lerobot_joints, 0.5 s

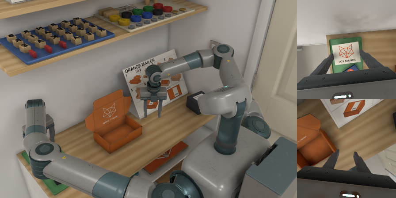R joints 112 39 -111 109 -81 80 -74, 591 -214 122, 7 -5 -100, -65 -76 0, 60. L joints 92 28 -95 53 89 -79 29, 833 298 60, 18 1 -98, 6 -100 0, 108. Torso joints 581. Base. Camera -249 641 1055, 59 -57 -57, -69 -72 2
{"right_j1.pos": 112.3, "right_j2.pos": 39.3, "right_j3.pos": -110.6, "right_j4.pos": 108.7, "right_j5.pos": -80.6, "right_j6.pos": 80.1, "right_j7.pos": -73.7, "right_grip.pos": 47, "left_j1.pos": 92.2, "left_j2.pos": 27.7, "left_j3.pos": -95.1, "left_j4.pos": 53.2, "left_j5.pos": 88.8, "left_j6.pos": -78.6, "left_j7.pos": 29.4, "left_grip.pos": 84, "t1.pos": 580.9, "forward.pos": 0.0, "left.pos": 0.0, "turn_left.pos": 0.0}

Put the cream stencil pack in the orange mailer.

{"right_j1.pos": 112.3, "right_j2.pos": 39.2, "right_j3.pos": -110.7, "right_j4.pos": 108.8, "right_j5.pos": -80.7, "right_j6.pos": 80.2, "right_j7.pos": -73.5, "right_grip.pos": 47, "left_j1.pos": 92.6, "left_j2.pos": 27.7, "left_j3.pos": -94.9, "left_j4.pos": 53.0, "left_j5.pos": 88.9, "left_j6.pos": -79.4, "left_j7.pos": 29.2, "left_grip.pos": 80, "t1.pos": 580.9, "forward.pos": 0.0, "left.pos": 0.0, "turn_left.pos": 0.0}
